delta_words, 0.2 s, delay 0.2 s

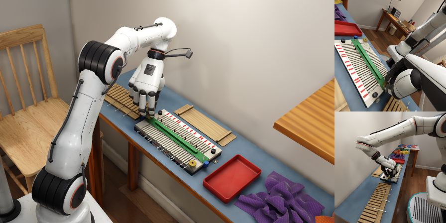R 10 869 1090, 1 100 -1, -35 0 -94, 9, tips 21 51 176, 34 81 178, 9 82 178, -14 57 94, -30 56 84. Base. Camera 936, 5 62 78, 100 -8 0

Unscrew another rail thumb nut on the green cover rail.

R right 1 down 3 cw 40 tipleft 1 close 1t500500500i500500501m500500499r500500500l500500499 B500500500
